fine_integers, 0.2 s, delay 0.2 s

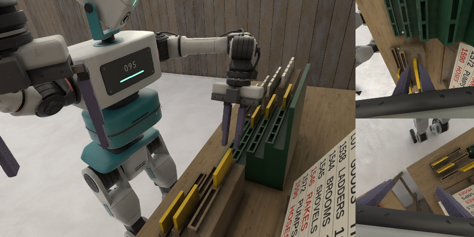R 390 -352 401, 0 0 -100, 52 86 0, 128. L 476 41 188, 4 -34 -94, 99 14 -1, 24. Base. Camera 740 -436 612, -59 62 -52, 77 63 -13
39027,-35186,40098,8427,30247,49,12800,47582,4096,18815,18771,21643,-3380,2387,0,0,0

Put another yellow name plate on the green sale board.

39016,-35191,40089,8428,30249,62,12800,48552,-1520,16988,18721,21601,-3373,2387,-3,1,0
